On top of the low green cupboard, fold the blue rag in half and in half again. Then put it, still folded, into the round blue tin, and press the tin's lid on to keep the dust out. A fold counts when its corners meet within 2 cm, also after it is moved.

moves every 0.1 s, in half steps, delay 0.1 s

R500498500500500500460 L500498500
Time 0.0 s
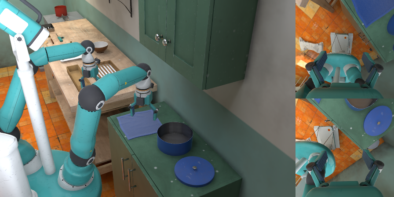C532 R490698528500600500594500467096e445637472 L422695589500600500594500467096e359645556

R495504511500498500460 L486498503
R488512528500494500460 L465498511
R479522550500488500460 L444496520
R471534571500484500460 L431496526
R466540582500480500466 L425498527
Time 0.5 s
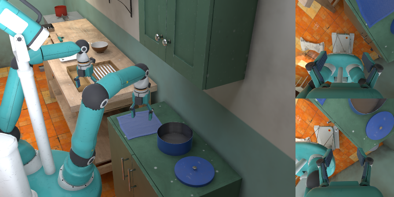C532 R487701534500600500596500471070e448637475 L415695591500600500594500467096e353643556

R466542587500480500500 L425498527
R466542587502480501500 L423498526
R465542589503480499500 L423498526
R465542589503480499500 L424498524
R465542589502480501500 L426496525
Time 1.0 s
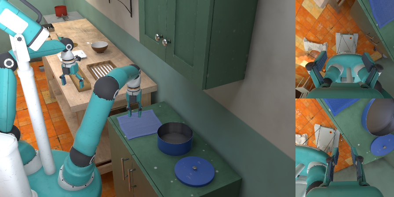C532 R477714560500600499600499492036e456639491 L392695599500600500594500467096e337640555

R466542587502480501500 L437496523
R466542587502480501500 L453498516
R465542589502480501500 L471498508
R465542589503480499500
R466542590503480499500
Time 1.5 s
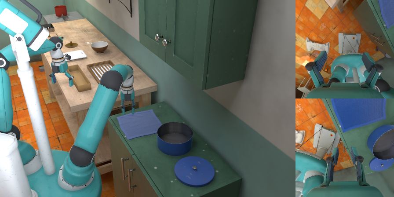C532 R467727584500600499599500511036e458644515 L379695604500600500594500467096e328639554

R468542588502480501500
R466544587502480501500 L498498499
R466544587503480499500
R468548583501482498500
R469556577500486500500
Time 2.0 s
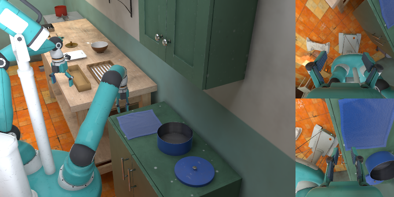C532 R457739608500600500596500529036e455655538 L379695604500600500594500467096e328639553

R474566569502490501500
R477572561
R483564548 L501496498
R488548535
R493528519
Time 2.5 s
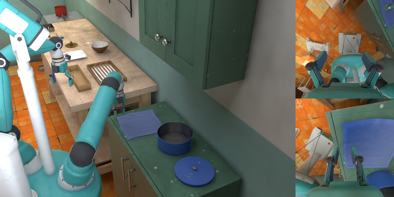C532 R451757625500600499594500535036e450673556 L379695604500600500594500467096e328639554

R498510508
hold
hold
hold
hold
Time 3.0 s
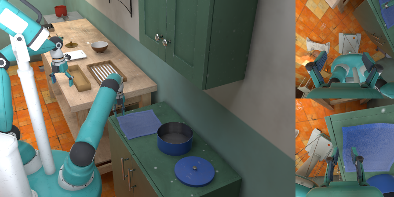C532 R450760626500600500594500535036e449677559 L379695604500600500594500467096e328639554

R499496497
R499494497 L499496497
hold
hold
R499500502500502500500 L498496499
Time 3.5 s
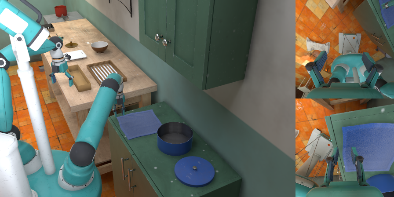C532 R450759626500600500594500535036e449676559 L379695604500600500594500467096e328639553

R497520512500508500500
R495540523500514500500
R496546521500512500500
R499538513501508498500
R500532504
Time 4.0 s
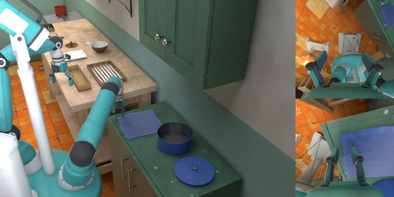C532 R450768630500600500596500527036e448683563 L379695604500600500594500467096e328639553

R500526500
R500516500500500500500
hold
hold
hold
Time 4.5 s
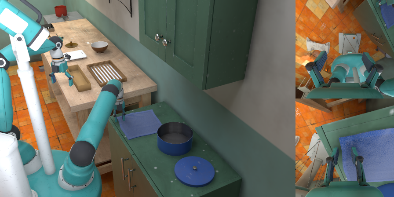C532 R450773631501600500597500526036e448687564 L379695604500600500594500467096e328639553

R498500499
R498506499
R498510499
R500498500500500500500
R498498499
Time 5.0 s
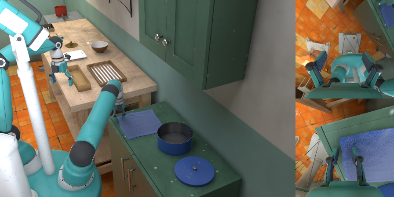C532 R450773631501600500597499526036e448687564 L379695603500600500594500467096e328639553

hold
hold
hold
hold
R499498497499500502492
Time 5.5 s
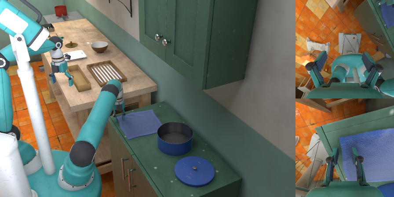C532 R450773631501600500597499526036e448687564 L379695604500600500594500467096e328639553

R501498498
R504500500499500502485
R504500500
R507500500500500500478
R507500500
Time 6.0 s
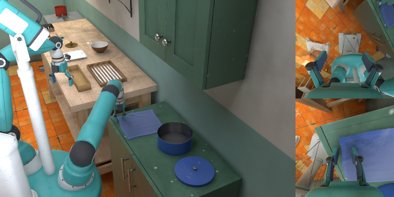C532 R450773631500600500597500526036e448688564 L379695604500600500594500467096e328639553

R506498501500500500473
R506500501
R506502501500500500491
R505502499500500500495
R507502500
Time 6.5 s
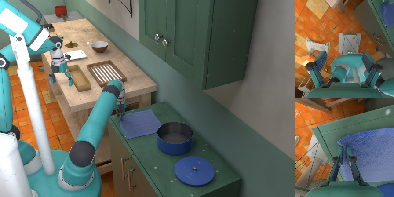C532 R452773632500600500597500525008e448689565 L379695604500600500594500467096e328639553

R507502500
hold
hold
R496496488500494500500
R488490474500486500500
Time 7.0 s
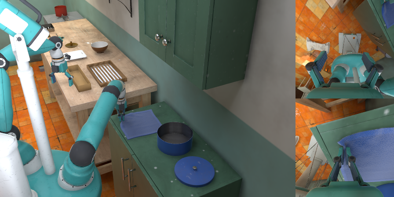C532 R453773632500600500597500526004e449689565 L379695604500600500594500467096e328639553

R479488461500478500500
R473488453500474500500
R470492449500472500500
R470494449500470500500
R473494453499472502500
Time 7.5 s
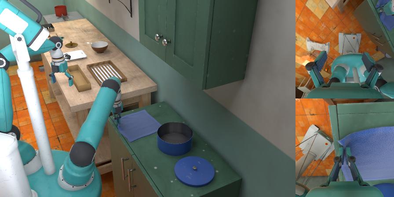C532 R446771620501600500588499547004e450677559 L379695604500600500594500467096e328639553

R477494458499478502500
R485496475500488500500
R495496492500496500500
R500498500
hold
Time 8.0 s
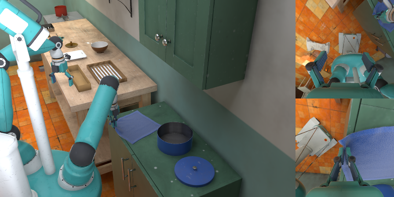C532 R442770613500600500581500558004e449670555 L379695604500600500594500467096e328639553

hold
hold
R510478506500494500500
R519458514500490500500
R527448521500488500500
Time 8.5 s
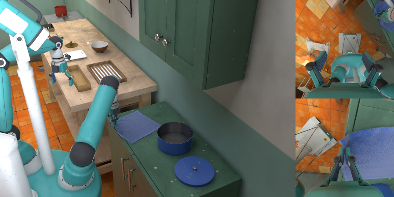C532 R444768615500600500580500560004e450670555 L379695604500600500594500467096e328639553

R529448522500488500500
R534450525500492500500
R539452528
R543454533500498500500
R546458535
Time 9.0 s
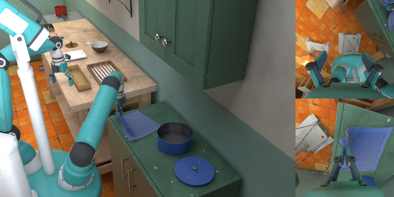C532 R453755622500600500575500566004e451670554 L379695604500600500594500467096e328639553

R550470537504500498500
R550482540508500495500
R551500543516500493500
R550516545524500491500
R547528543527500491500
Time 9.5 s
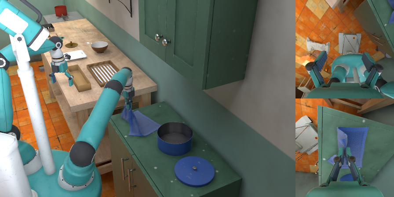C532 R467751633503600508575493566004e453679558 L379695604500600500594500467096e328639553

R541532537524500491500
R532534531516500493500
R529534525509500496500
R527534521507500497500
R524534519
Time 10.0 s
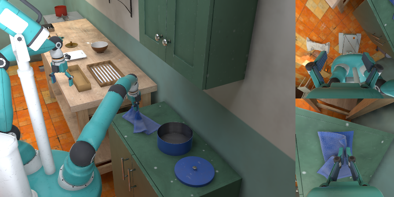C532 R477760642508597523574479564004e457685560 L379695604500600500594500467096e328639553

R520534517504500498500
R518530516504500498518
R512516507
hold
R500494500
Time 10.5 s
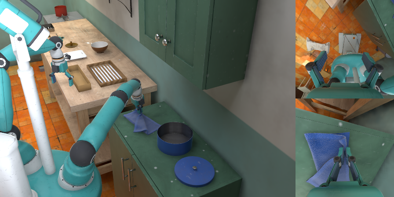C532 R481768646509596525574477563007e458695563 L379695604500600500594500467096e328639553

hold
hold
R499494497
R498474492
R494454482499502502524
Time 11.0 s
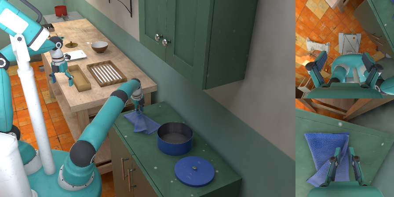C532 R481767645510596525574476563022e458695563 L379695604500600500594500467096e328639553

R488452462495508504500
R484460441490516505500
R483466420485522510500
R480472406481528512500
R479476403478530513500
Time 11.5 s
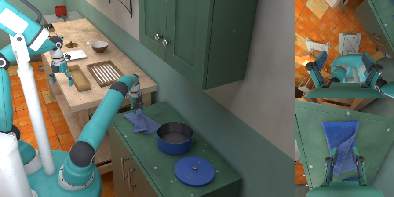C532 R478757631507598516583485554045e460679556 L379695604500600500594500467096e328639553

R479480408478528513500
R482484426482524510500
R487488448489516507500
R493492473492508505500
R499496490
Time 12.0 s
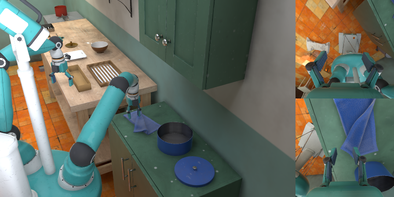C532 R474753612501600501593499537046e462667546 L379695604500600500594500467096e328639553

hold
R500498500500500500500
R499500497501498498500
R502514489501490498500
R503530480502480497500
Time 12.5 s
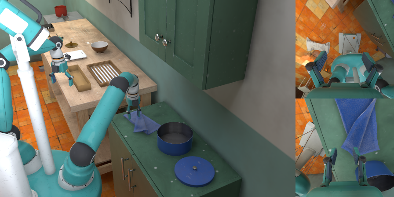C532 R474753611501600500593499538046e462667545 L379695604500600500594500467096e328639553

R506540475503472495500
R505544473503468495500
R504544474503470495500
R503540476502474497500
R502532485501484498500
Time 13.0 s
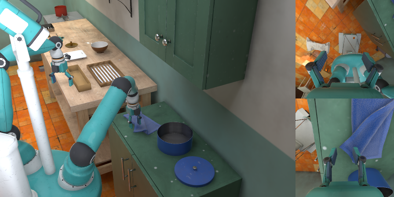C532 R475765604504600503580495560046e465667543 L379695604500600500594500467096e328639553

R501526494
R499524497
R499520497
R501510498
hold
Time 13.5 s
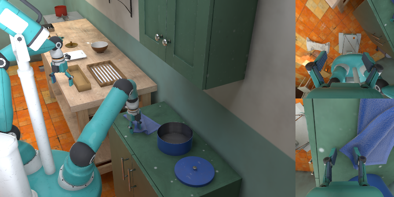C532 R475772603505600504577494564046e466669545 L379695604500600500594500467096e328639553

hold
R498500499
hold
hold
R500500500500500500491
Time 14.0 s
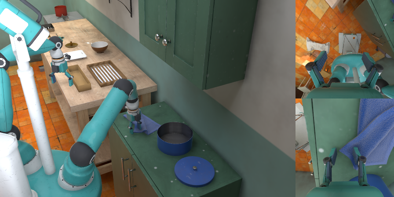C532 R475772603505600504577494564046e466669545 L379695604500600500594500467096e328639553

R503500502
R505500503500500500482
R507498504
R507500504500500500490
R507500504499500502490
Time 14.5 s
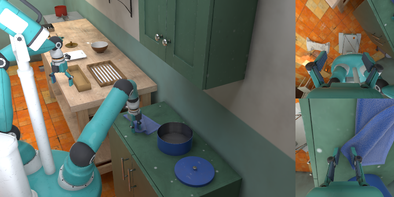C532 R476772604505600504577493564029e466670545 L379695604500600500594500467096e328639553

R509500505499500502490
R509502505500500500490
R509502505500500500490
R507502504500500500490
R507502504499500502490
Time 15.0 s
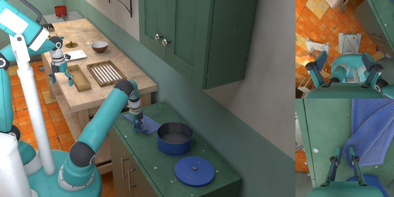C532 R478772605505600504577493564021e467671546 L379695604500600500594500467096e328639553

R505502503499500502490
R502502501500500500494
R498502499500500500495
hold
hold
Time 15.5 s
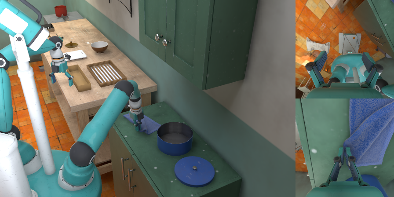C532 R479773606505600504577494564004e467672546 L379695604500600500594500467096e328639553

R507482504
R514464508
R520458512501504503500
R524460510500510504500
R534464509502524508500
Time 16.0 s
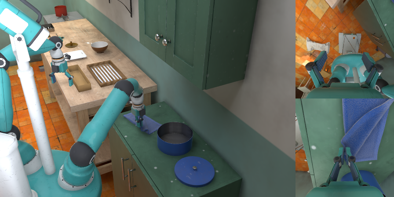C532 R482766608504600504578495562004e467671545 L379695604500600500594500467096e328639553

R543468510504536512500
R549474509506540513500
R550482510504540512500
R548494510505538510500
R546502509504532509500
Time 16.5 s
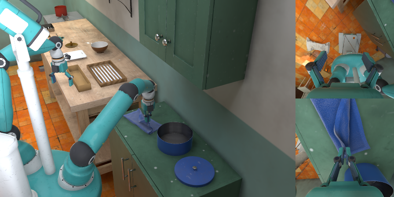C532 R495760611495600508594502533004e472675544 L379695604500600500594500467096e328639553

R544512508504528509500
R541518509505526508500
R541520509503526507500
R540520508503526507500
R535518507503524507500
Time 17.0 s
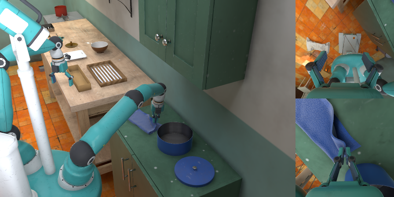C532 R506764614490599513599510507004e478685546 L379695604500600500594500467096e328639553

R531514507503520507520
R518506504502510504500
hold
hold
hold
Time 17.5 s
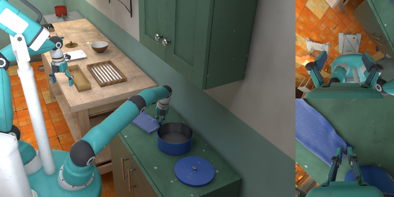C532 R512767615487598516599513496021e480694548 L379695604500600500594500467096e328639553

hold
R498494499
R502476497
R504456493500502500522
R494446499501506498500
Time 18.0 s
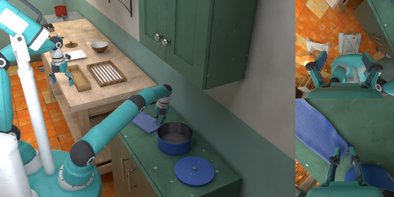C532 R512764615488598516599513496024e480692547 L379695604500600500594500467096e328639553

R479450508500512496500
R453468527502524492500
R432486546503534490500
R421494553502538489500
R421496553503540488500
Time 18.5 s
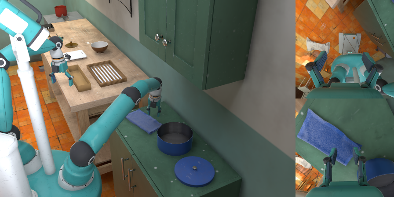C532 R501756622497598519597507476046e474681547 L379695604500600500594500467096e328639553

R419496552505540489500
R419496552505540489500
R421496553505540489500
R423496554505540489500
R425496550503538490500
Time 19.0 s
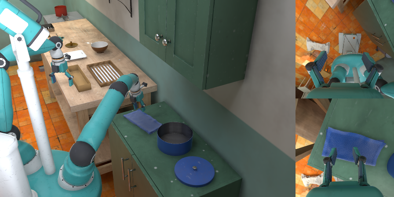C532 R479755636516597520582499442046e460678555 L379695604500600500594500467096e328639553

R431496544503534490500
R447496533502526492500
R464496520501518494500
R485498510501510498500
hold
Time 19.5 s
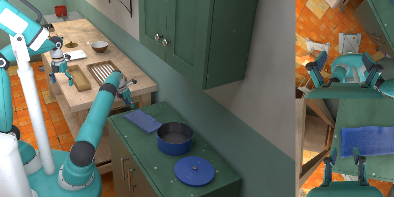C532 R465755645527595517565495425046e445687565 L379695604500600500594500467096e328639553

R501498498
hold
R500498500
R510514506501502498500
R520534510502504497500
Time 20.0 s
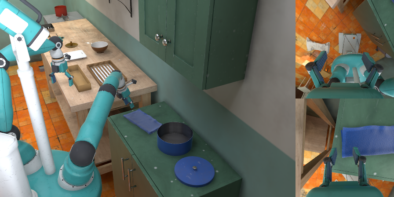C532 R465756646527595517564495423046e444688565 L379695604500600500594500467096e328639553

R525544513504504498500
R522542514504504498500
R516536508
R507528504
R502524501
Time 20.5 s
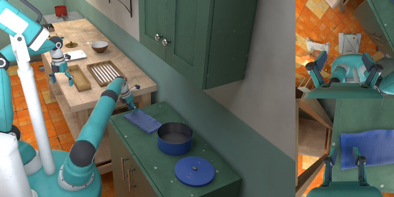C532 R470767649529594517562495421046e445698569 L379695604500600500594500467096e328639553

R500520500
R498512499
hold
hold
R501496498
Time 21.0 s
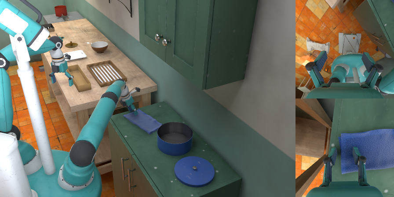C532 R470771649530594517562495421046e445701569 L379695604500600500594500467096e328639553

hold
R500500500
R500500500500500500490
R502500497
R504498493500500500481
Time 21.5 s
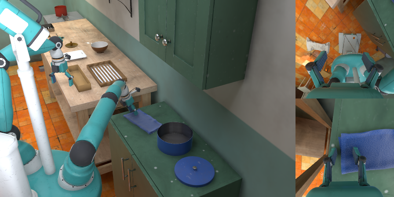C532 R470771649530594517562495421046e445702569 L379695604500600500594500467096e328639553

R504496493
R504498493500500500490
R506500494501500498490
R506502494500500500490
R504502493500500500491
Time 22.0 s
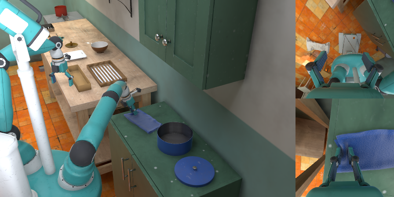C532 R472771648530594518562495421018e447699568 L379695604500600500594500467096e328639553

R504502493500500500493
R504502493500500500495
R506504494
hold
hold
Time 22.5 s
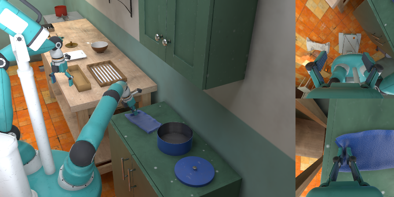C532 R473772647530594518562495421007e448697567 L379695604500600500594500467096e328639553

hold
R506480490
R515460479
R521446473
R520442470499502502500
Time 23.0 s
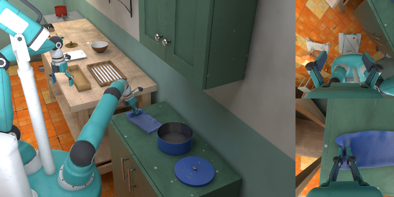C532 R475767644530594517562495421007e450693566 L379695604500600500594500467096e328639553

R525444466501500503500
R529450459502500504500
R535454454503500502500
R536458452503498502500
R533464457502498504500
